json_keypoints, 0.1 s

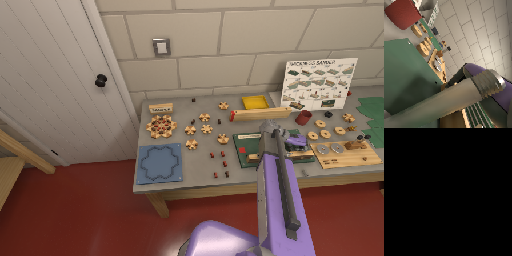R 632 -167 45, -20 -51 -84, 34 -84 43, 4, tips 15 31 122, 15 65 123, 6 36 87, -8 31 78, -18 33 70. Base. Camera 26 196 831, 57 20 -80, 33 -94 0
{"arm": {"points": [656.2, -105.6, 145.3, 628.4, -156.7, 39.6, 636.6, -177.0, 50.1], "thumb": [15.1, 31.1, 122.2], "index": [15.4, 64.8, 122.5], "middle": [6.2, 35.8, 86.6], "ring": [-8.3, 31.4, 78.0], "little": [-18.4, 32.5, 70.5]}, "base": [0.0, 0.0, 0.000]}

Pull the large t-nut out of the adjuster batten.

{"arm": {"points": [655.3, -104.8, 144.8, 628.9, -158.3, 40.2, 635.5, -175.0, 48.9], "thumb": [16.1, 39.1, 119.2], "index": [16.4, 56.8, 121.5], "middle": [6.2, 35.8, 85.9], "ring": [-8.3, 30.4, 76.0], "little": [-17.4, 32.5, 69.5]}}
